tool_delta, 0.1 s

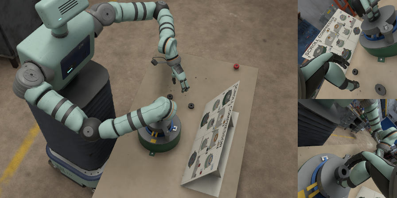R -3 1218 849, 1 100 0, -12 0 99, 38, tips 12 14 105, 18 65 105, 3 64 106. L 91 1248 1028, 1 100 0, -61 0 79, 50, tips 13 -8 105, 18 -71 105, 4 -71 105. Base. Camera 1367, -3 79 61, 100 4 0

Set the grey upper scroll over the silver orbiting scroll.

R504498485500500503518t500491500i500509500m500509500 L511524524500500516489t500495500i500505500m500502500 B500500500
